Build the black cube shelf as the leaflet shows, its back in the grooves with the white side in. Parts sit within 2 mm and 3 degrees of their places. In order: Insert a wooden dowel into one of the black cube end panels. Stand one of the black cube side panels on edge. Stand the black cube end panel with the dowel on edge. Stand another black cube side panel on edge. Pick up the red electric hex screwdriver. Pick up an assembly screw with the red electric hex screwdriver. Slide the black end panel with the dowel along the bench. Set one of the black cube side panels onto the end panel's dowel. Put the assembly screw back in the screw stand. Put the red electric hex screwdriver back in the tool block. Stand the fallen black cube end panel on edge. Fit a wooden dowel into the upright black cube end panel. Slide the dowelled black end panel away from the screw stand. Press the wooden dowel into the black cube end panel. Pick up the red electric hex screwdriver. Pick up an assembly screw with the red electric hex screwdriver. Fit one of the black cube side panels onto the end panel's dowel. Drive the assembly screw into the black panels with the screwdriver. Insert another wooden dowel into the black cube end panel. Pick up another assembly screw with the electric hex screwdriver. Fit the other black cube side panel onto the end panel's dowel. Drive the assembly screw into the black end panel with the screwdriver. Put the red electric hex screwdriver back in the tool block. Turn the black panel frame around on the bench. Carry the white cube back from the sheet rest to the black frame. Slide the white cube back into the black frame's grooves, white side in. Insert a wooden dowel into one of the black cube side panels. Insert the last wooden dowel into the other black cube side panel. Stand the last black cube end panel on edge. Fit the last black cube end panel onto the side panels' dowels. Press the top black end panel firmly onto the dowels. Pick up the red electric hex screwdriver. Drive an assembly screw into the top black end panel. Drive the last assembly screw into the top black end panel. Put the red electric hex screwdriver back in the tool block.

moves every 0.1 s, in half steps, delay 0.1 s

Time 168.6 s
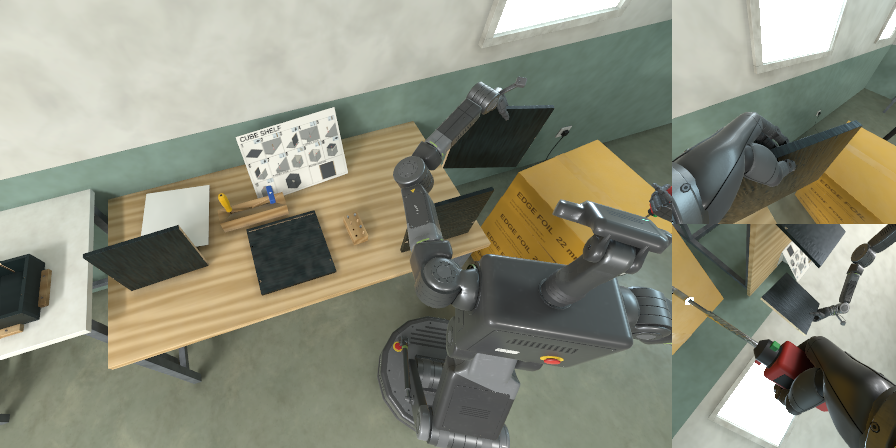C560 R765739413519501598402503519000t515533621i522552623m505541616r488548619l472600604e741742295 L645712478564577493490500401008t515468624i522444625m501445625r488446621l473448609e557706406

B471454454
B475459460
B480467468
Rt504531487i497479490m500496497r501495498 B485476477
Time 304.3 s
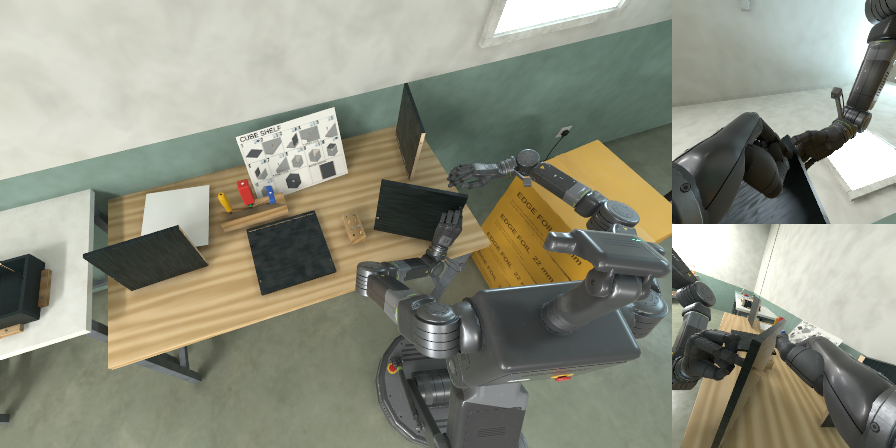C560 R609760434447580474416450520000t550583586i516588628m504574619r484585619l465589603e696724381 L603761416534477591495596526000t521456580i517452624m506456574r490460567l478461559e523757350

Rt480476495i501488498m501494480l509483468
Rt490489498i500495499m501499494
Rt496496498i500495499m501500497r500500495l501500495
Ri500495499
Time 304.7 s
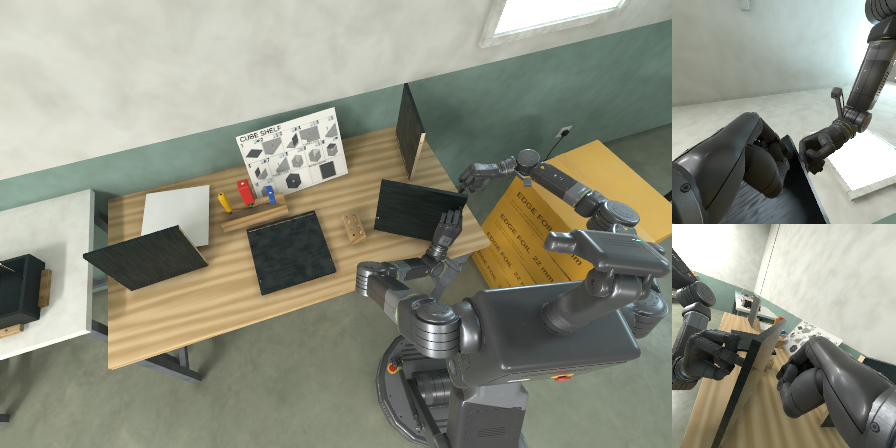C560 R609760434447580474416450520000t523546582i517553626m506543576r490540570l478538564e696724381 L603761416534477591495596526000t521456580i517452624m506456574r490460567l478461559e523757350

Rm500500499
hold
hold
Li499501500
R498486499
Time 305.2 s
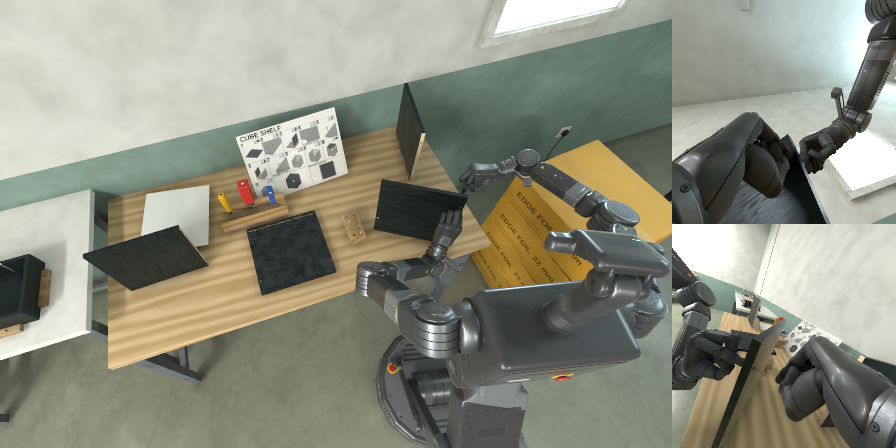C560 R609760434447580474416450520000t521544580i517547624m506544574r490540567l478538560e696724381 L603761416534477591495596526000t521456580i517452624m506456574r490460567l478461559e523757350

R499464504
R498432512502500501500
R495404519500502503500 Li498500500
R483394525501506508500
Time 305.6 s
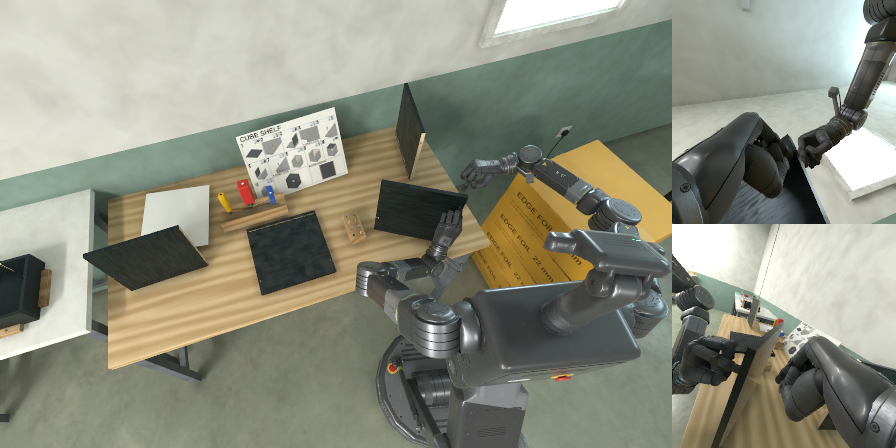C560 R609756435447580474416450520000t521544580i517546624m506544574r490540567l478538560e696722382 L603761416533477591495596526000t521456580i517453624m506456574r490460567l478461559e523757350

R459400529505514517500 Li498500500
R439414531506520525500
R430424533506526531500
R430430533505528532500
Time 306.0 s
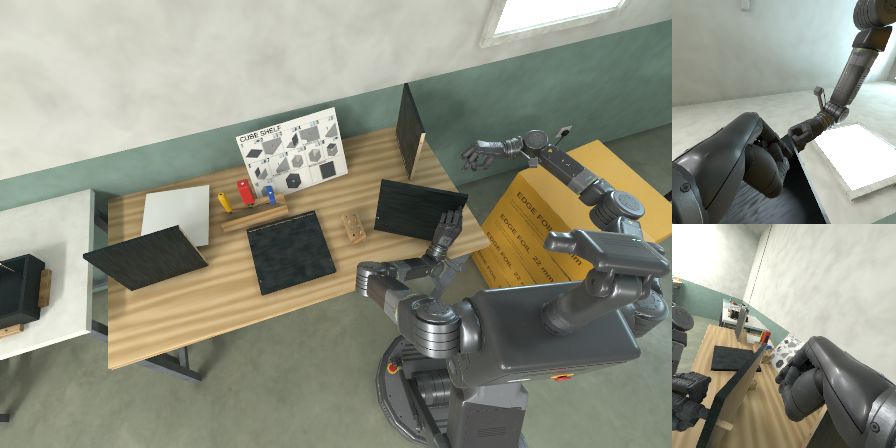C560 R604737441439577479421444524000t521544580i517546624m506544574r490540567l478538560e694716384 L603761416534477591495596526000t521456580i517451625m506456574r490460567l478461559e523757350

R432432533503530531500
R438432532502530530500 Li499502499
R444434532497532529500
R449438531494532526500
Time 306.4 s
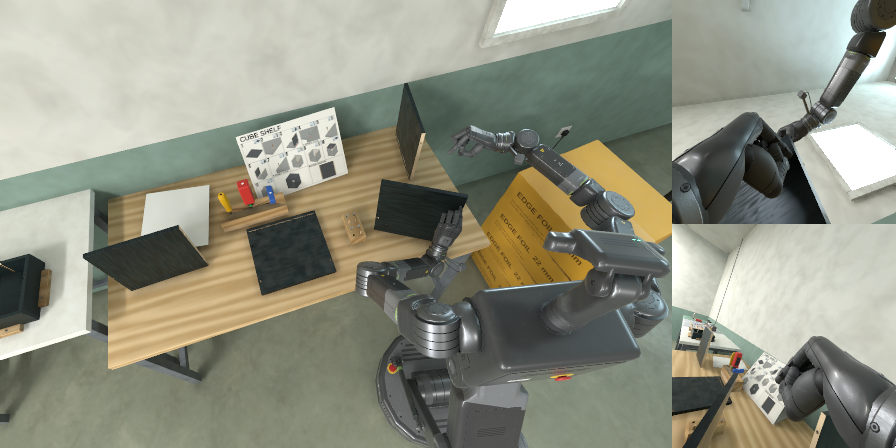C560 R589721449421561495442427537000t521544580i517546624m506544574r490540567l478538560e689719385 L603761416533477591495596526000t521456580i517451625m506456574r490460567l478461559e523757350

R454440532493534525500 Li499503499
R459446531491534524500
R465454528488534521500 L498498499i499504499
R469462526483534517500
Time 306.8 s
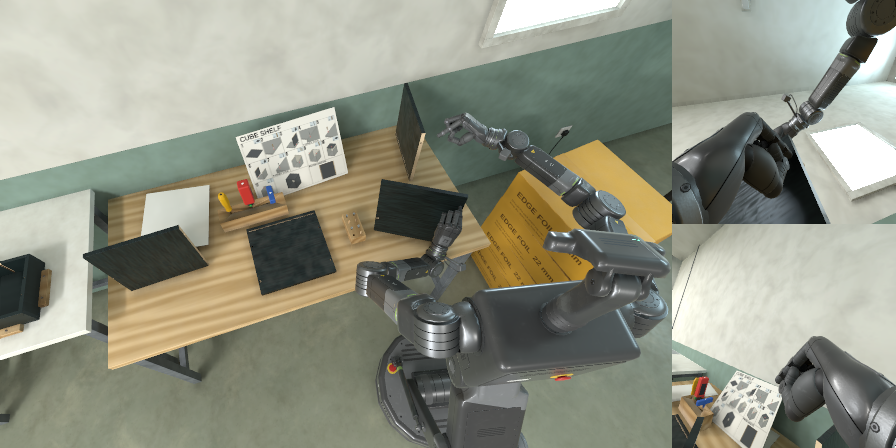C560 R580710456412547511464422551000t521544580i517546624m506544574r490540567l478538560e685719386 L603761416534477591495596526000t521456580i517452625m506456574r490460567l478461559e523757350

R470470525480534515500
R474478523477534512500
R478488518475534508500
R480496512473532504500
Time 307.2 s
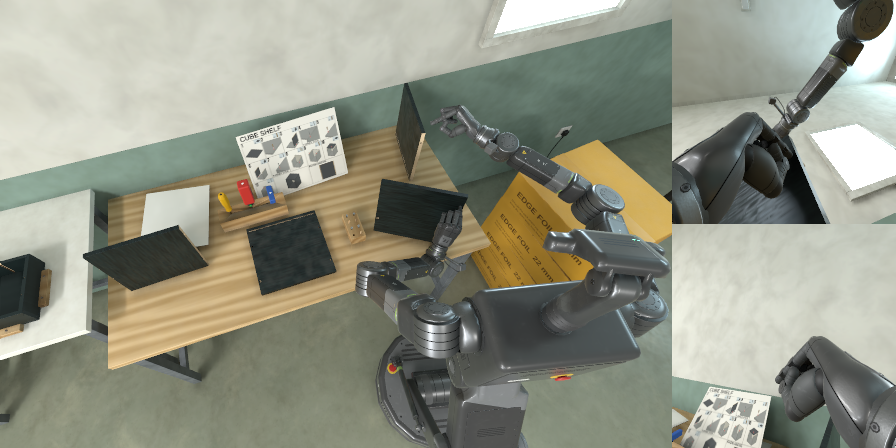C560 R575704462412540525486426566000t521544580i517546624m506544574r490540567l478538560e682713388 L603761416534477591495596526000t521456580i517452625m506456574r490460567l478461559e523757350

R482506506472530500500
R484514500470528499500
R486522492468528495500
R487530484466526491500
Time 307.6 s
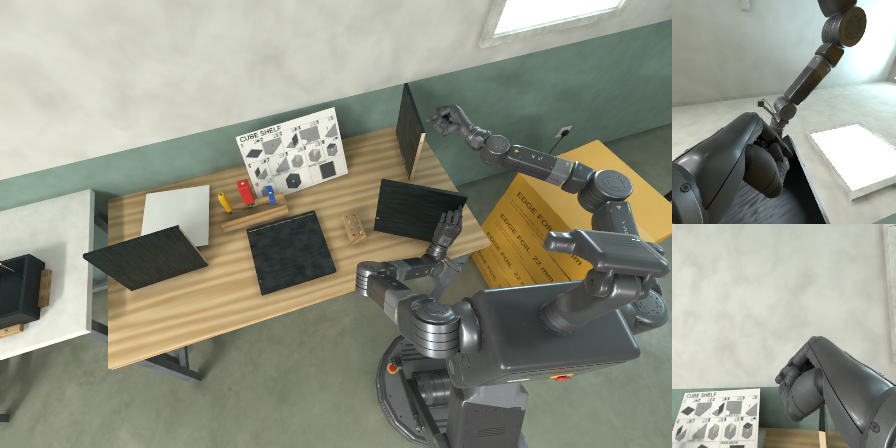C560 R571705465417544534502440580000t521544580i517546624m506544574r490540567l478538560e678699390 L603761416534477591495596526000t521456580i517452625m506456574r490460567l478461559e523757350

R489534478466522488500 Li499504499
R490538471466520485500
R490542464465516482500
R492544455465514480500e468448492 Li499502499
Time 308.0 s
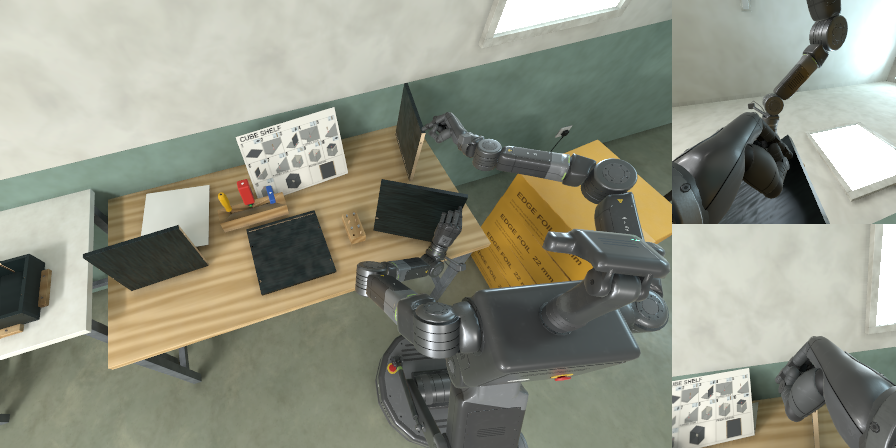C560 R570712461426557535512459590000t521544580i517546624m506544574r490540567l478538560e673688389 L603761416534477591495596526000t521456580i517453624m506456574r490460567l478461559e524757350

R495546449465512480500e469450491
R497544443465510477500 Li499501500
R499544438466508475500
R503542433466506472500
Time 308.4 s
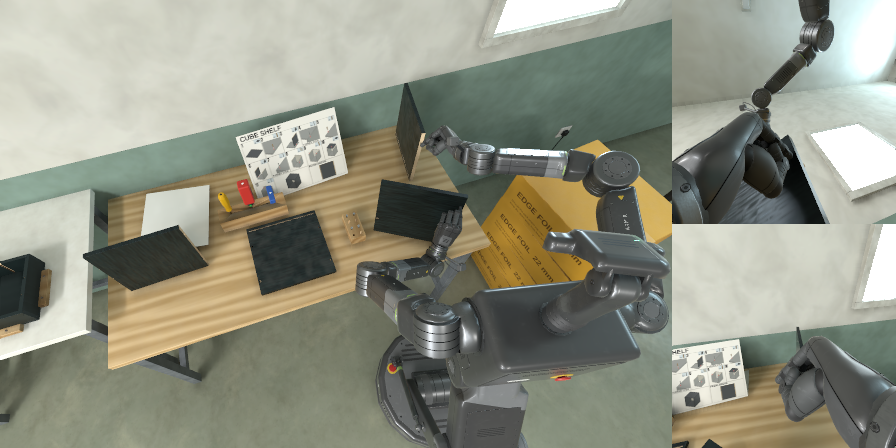C560 R569721453435571528516476596000t521544580i517546624m506544574r490540567l478538560e668679388 L603761416533477591495596526000t521456580i517453624m506456574r490460567l478461559e524757350

R507540428467504471500
R511534429471502472500e479474491 Li499502499
R512530430473500473500
R511524439478500477500
